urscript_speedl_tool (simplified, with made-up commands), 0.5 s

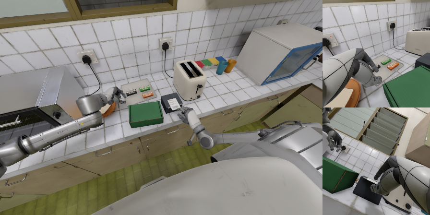R 109 609 421, -48 53 69, -18 -84 52, 8, tips 16 32 134, 17 66 135, 7 47 80, -11 43 71. L -227 550 479, 42 87 26, 9 24 -97, 6, tips 16 -34 134, 17 -67 135, 7 -47 80, -11 -43 71. Base. Head -23 53. Camera 694, 0 80 60, 100 0 0

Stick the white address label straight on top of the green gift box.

right: speedl(in_tool([-0.002, -0.001, 0.000, 0.00, 0.00, 0.00]), a=5)
right: rq_move(236)
right: set_thumb([0.000, -0.004, 0.003])
right: set_index([0.000, 0.011, 0.003])
right: set_middle([0.000, -0.001, 0.004])
right: set_ring([0.000, -0.001, 0.004])
left: speedl(in_tool([-0.009, 0.011, -0.014, 0.06, -0.05, 0.06]), a=5)
left: rq_move(239)
left: set_thumb([0.000, 0.000, 0.000])
left: set_index([0.000, 0.000, 0.000])
left: set_middle([0.000, 0.000, 0.000])
left: set_ring([0.000, 0.000, 0.000])
set_base([0.000, 0.000, 0.000])
set_head([0.00, 0.00])
